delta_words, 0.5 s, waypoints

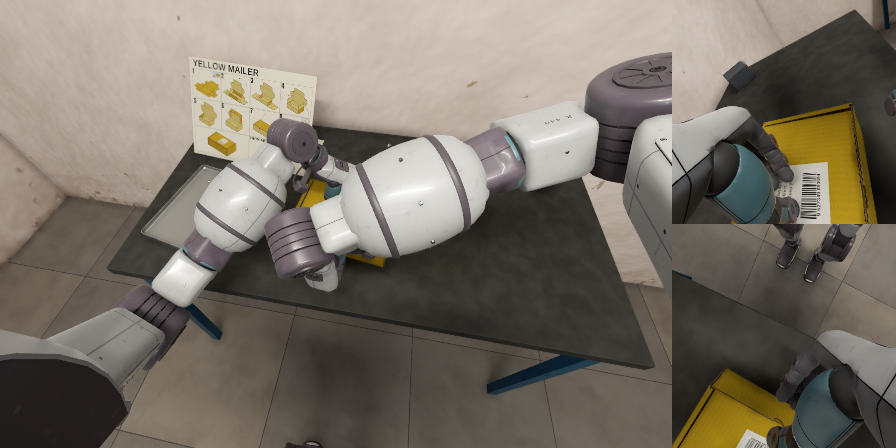R 8 581 353, 28 49 82, -17 87 -46, 31, tips 22 32 153, 29 84 155, 6 84 155. L 26 635 510, -1 100 0, -98 -1 -20, 19, tips 21 -38 153, 30 -77 154, 6 -78 154. Base. Head 11 54. Camera 1517, 0 81 58, 100 0 0

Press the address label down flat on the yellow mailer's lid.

R down 1 away 1 tipaway 0 close 1t500500500i500500500m500500499 L left 5 up 14 near 14 tipleft 1 open 1t500501500i500498500m499499500 B500500500
